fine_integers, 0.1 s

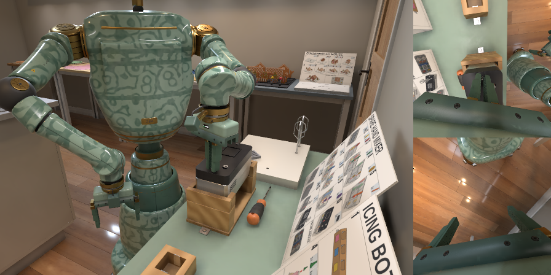R 387 -140 717, 0 0 -100, 0 100 0, 110. L 578 113 975, -1 -1 -100, -89 -45 1, 8. Base. Camera 1118 -67 1283, -88 27 -38, 29 96 0
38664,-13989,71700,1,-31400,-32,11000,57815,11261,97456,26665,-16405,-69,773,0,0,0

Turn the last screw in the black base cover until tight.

38652,-13985,71707,0,-31406,-34,11000,57795,11201,97497,26650,-16376,-2,0,-12,0,2
